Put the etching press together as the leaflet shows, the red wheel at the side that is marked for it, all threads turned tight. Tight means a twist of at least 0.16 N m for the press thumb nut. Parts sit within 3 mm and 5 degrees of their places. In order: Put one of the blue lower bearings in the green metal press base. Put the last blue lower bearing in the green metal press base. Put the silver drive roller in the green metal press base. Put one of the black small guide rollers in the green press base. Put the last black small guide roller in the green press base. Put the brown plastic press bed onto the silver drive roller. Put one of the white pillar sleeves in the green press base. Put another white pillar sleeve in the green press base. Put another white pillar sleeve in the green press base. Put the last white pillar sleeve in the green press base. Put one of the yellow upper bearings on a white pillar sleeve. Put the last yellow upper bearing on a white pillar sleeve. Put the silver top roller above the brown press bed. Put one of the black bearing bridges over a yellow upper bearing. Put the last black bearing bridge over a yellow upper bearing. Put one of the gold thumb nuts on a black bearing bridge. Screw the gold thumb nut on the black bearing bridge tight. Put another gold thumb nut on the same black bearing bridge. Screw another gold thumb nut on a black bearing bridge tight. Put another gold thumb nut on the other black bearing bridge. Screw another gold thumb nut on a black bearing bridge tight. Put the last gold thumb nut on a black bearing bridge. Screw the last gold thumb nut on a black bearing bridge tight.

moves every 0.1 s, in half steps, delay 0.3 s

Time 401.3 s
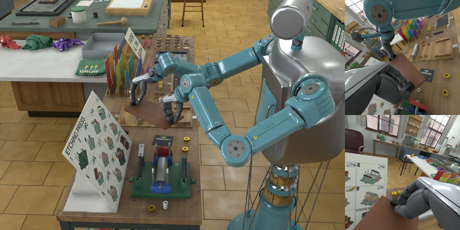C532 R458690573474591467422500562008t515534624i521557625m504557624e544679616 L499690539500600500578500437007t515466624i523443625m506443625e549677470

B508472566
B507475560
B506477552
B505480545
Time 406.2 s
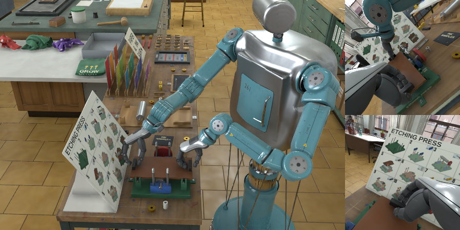C532 R461720509499591458400500503023t514527624i521565625m504565624e519687594 L515719507500600500600500497025t514474625i524434626m506434625e599692470

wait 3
R500480500 L500482500
R500460504 L500462498
R504436516502498500500 L496436494500500502500
R507424536504496500500 L492420486
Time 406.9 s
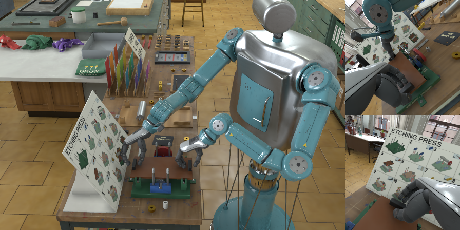C532 R461720509499591458400500503027t514526624i521568625m504568625e519687594 L515719507500600500600500497027t515474625i524433625m506432625e599692470

R513432568508492500500 L479414464500500506500
R519454598510488500500e475512582 L465424439500500508500t500502500i500498500m500498500
R522472614512486498500 L453452417500502510500
R522482620514484498500 L447482405500502512500t500501500
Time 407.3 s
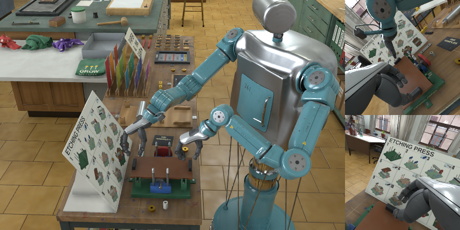C532 R462707513499591459400500502027t514526624i521568625m504568625e516685597 L514707505499600500600501497027t515474625i524433625m506432625e595687468

R524486620514484500500 L445512401502500514500
R524486620514484500500 L447536403500500514500
R524486622514486500500 L455564419500500512500
R522486622514486500500 L465586437500500510500
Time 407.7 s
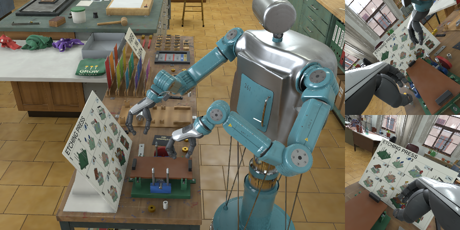C532 R467699539502595468400499491027t514526624i521568625m504568625e512689621 L503697486491600500600509496030t515476625i524431625m506430626e594680463

R524486622514484500500e510480614 L477594460
R524484620512484500500 L488592480
R524484622512484502500 L496574496498500502500
R524484622512484502500 L500552500
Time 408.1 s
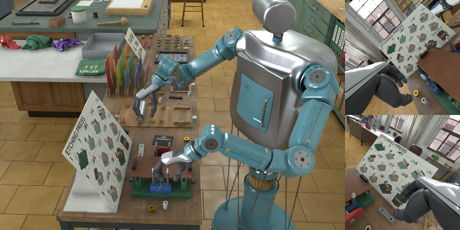C532 R472697562504597476402499482027t514526624i521568625m504568625e513689638 L494708472484599501599516496030t515476625i524431625m506430626e595682464

R524486622514486502500 L500526502
R524486620514486502500
R522486610512486502500e571444601 L500500500
R521484600510486504500e575484565
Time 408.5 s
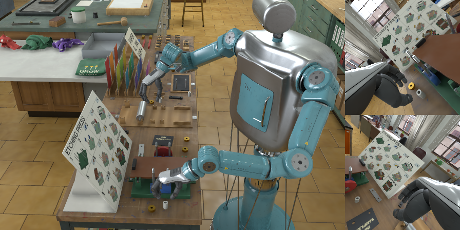C532 R477693588504599485405499470027t514526624i521568625m504568625e519682663 L493724469483598501598517496030t515476625i524431625m506430626e596687467

R521486596510488504500e574528531
R521488598510490502500e570546513
R517490586510492502500
R511494566508494502500
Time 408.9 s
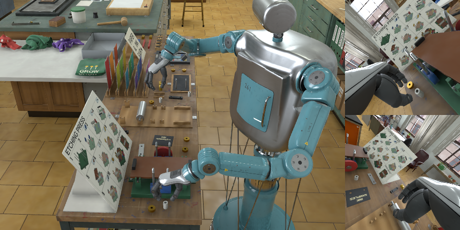C532 R482690612502600493408499460027t514526624i521568625m504568625e533673684 L493725469483598500598517496030t515476625i524431625m506430626e596687468

R507498538504496500500
R504500516
hold
hold
